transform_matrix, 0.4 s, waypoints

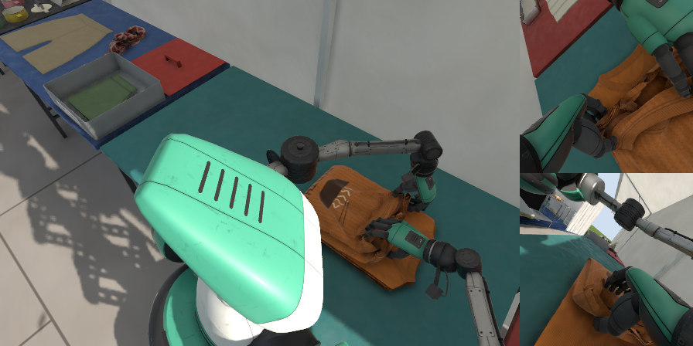R 470 -23 78, -11 48 -87, -21 84 49, 58, tips 15 11 124, 21 83 126, 4 83 125, -12 83 122, -28 86 109. L 640 34 78, -11 43 -90, -23 87 44, 34, tips 16 -23 124, 21 -72 125, 4 -73 125, -13 -69 122, -28 -71 109. Base. Camera 3 -200 902, 33 54 -77, 83 -56 -5
right matrix: -0.972 -0.207 -0.114 0.470 -0.237 0.845 0.480 -0.023 -0.003 0.493 -0.870 0.078; gripper: 0.058; thumb: 0.015 0.011 0.124; index: 0.021 0.083 0.126; middle: 0.004 0.083 0.125; ring: -0.012 0.083 0.122; little: -0.028 0.086 0.109
left matrix: -0.966 -0.233 -0.111 0.640 -0.258 0.867 0.427 0.034 -0.003 0.441 -0.897 0.078; gripper: 0.034; thumb: 0.016 -0.023 0.124; index: 0.021 -0.072 0.125; middle: 0.004 -0.073 0.125; ring: -0.013 -0.069 0.122; little: -0.028 -0.071 0.109
base: 0.000 0.000 0.000

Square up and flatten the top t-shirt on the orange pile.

right matrix: -0.972 -0.208 -0.113 0.473 -0.237 0.845 0.479 -0.032 -0.005 0.492 -0.871 0.078; thumb: 0.015 0.010 0.124; index: 0.021 0.083 0.125; middle: 0.004 0.084 0.125; ring: -0.013 0.083 0.122; little: -0.027 0.086 0.109
left matrix: -0.966 -0.233 -0.111 0.642 -0.258 0.867 0.427 0.025 -0.003 0.441 -0.897 0.078; gripper: 0.035; ring: -0.013 -0.067 0.122; little: -0.028 -0.069 0.109
